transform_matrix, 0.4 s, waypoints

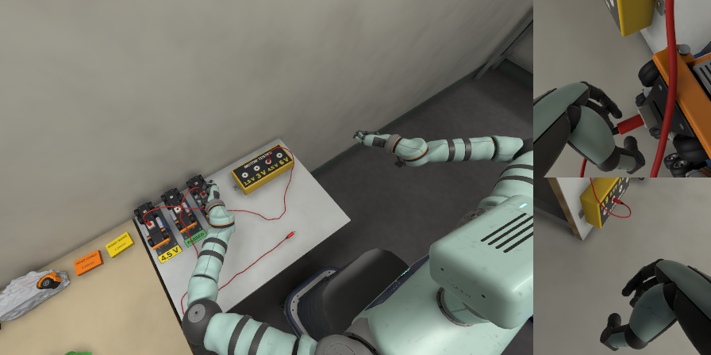R 500 -359 1000, 76 -48 -43, 55 84 3, 17, tips 14 19 90, 14 60 92, 5 37 63. L 695 252 897, 77 47 -43, -56 83 -8, 18, tips 14 -18 90, 14 -60 91, 5 -36 60. Base. Camera 229 294 1744, 38 -29 -88, -58 -81 1
right matrix: -0.349 0.546 0.761 0.500 0.260 0.837 -0.481 -0.359 -0.900 0.030 -0.434 1.000; gripper: 0.017; thumb: 0.014 0.019 0.090; index: 0.014 0.060 0.092; middle: 0.005 0.037 0.063
left matrix: -0.320 -0.556 0.767 0.695 -0.301 0.828 0.474 0.252 -0.898 -0.079 -0.433 0.897; gripper: 0.018; thumb: 0.014 -0.018 0.090; index: 0.014 -0.060 0.091; middle: 0.005 -0.036 0.060
base: 0.000 0.000 0.000

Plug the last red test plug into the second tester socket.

right matrix: -0.349 0.546 0.762 0.501 0.261 0.837 -0.481 -0.358 -0.900 0.031 -0.435 1.000; thumb: 0.014 0.018 0.090
left matrix: -0.321 -0.556 0.767 0.691 -0.301 0.828 0.473 0.250 -0.898 -0.079 -0.433 0.899; gripper: 0.017; thumb: 0.014 -0.019 0.090; middle: 0.005 -0.036 0.063
